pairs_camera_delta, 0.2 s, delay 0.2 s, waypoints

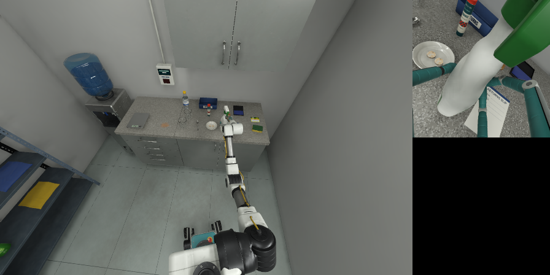R 185 -147 1252, -11 -29 95, 98 -17 6, 36, tips 0 -54 198, 3 8 195, -8 8 196. Base. Head -10 52. Camera 1903, 0 -61 -79

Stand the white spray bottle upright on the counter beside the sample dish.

position x=-1 y=+5 z=+7 rotation rx=+0.0 ry=-0.3 rz=+0.1 grip=-15 thumb thumb_x=-1 thumb_y=+48 thumb_z=-11 index index_x=-1 index_y=-30 index_z=-8 middle middle_x=+15 middle_y=-30 middle_z=-14 | base forward=+0 left=+0 turn_left=+0.0 | head pan=+0.1 tilt=+0.0
